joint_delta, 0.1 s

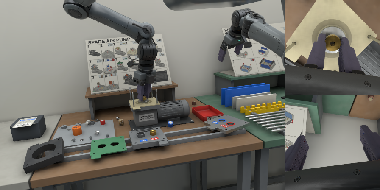R joints -19 2 4 137 -2 -81 -15, 417 -288 1135, 60 -8 -79, -17 96 -23, 94. L joints 77 30 -117 111 -67 -35 18, 381 164 997, 21 11 -97, 46 -89 0, 27. Torso joints 644. Base. Camera -651 367 1268, 95 -18 -24, -21 -97 -9

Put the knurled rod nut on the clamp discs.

L506515487511537492398494 B500500500
